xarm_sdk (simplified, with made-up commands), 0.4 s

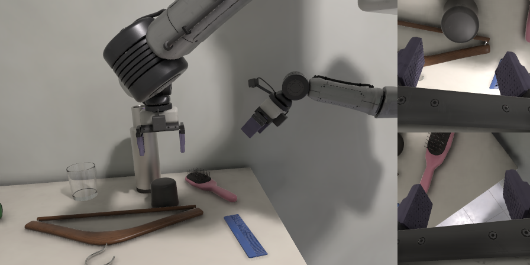R 458 -158 161, 64 27 -72, 27 -96 -12, 94. L 567 113 157, 0 0 -100, -70 -71 0, 94. Camera -80 694 408, 64 -73 -24, -76 -65 -6
right.set_servo_cartesian([457.7, -158.3, 161.3, -170.6, -42.8, 9.1])
right.set_gripper_position(850)
left.set_servo_cartesian([566.7, 113.0, 156.7, 179.9, 0.1, -44.8])
left.set_gripper_position(850)

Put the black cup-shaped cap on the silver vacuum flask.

right.set_servo_cartesian([457.6, -158.4, 125.2, -170.6, -42.8, 9.1])
left.set_servo_cartesian([566.7, 112.8, 121.3, 180.0, 0.0, -44.9])
